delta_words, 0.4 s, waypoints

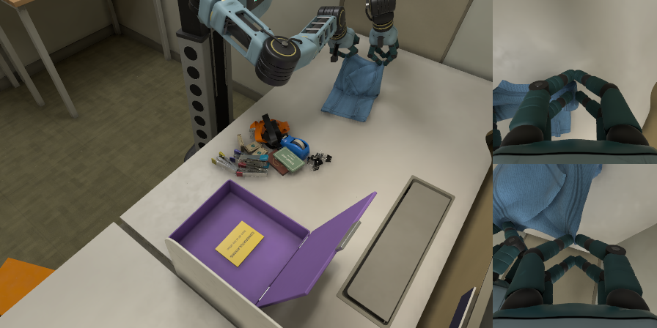R 348 682 1087, 46 76 46, -86 26 43, 0, tips 19 -9 129, 19 8 129, -19 6 128, -19 -5 128. L 469 687 1045, 34 93 12, 86 -26 -43, 0, tips 19 4 131, 19 -6 132, -19 -10 130, -19 7 131. Base. Camera 1563, 0 77 64, 100 0 0

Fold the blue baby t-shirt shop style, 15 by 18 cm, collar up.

R left 30 down 27 near 59 tipaway 0 close 1t500513494i500480488m500482489r500518489 L left 30 down 27 near 59t500482490i500527482m500523488r500475485 B500500500
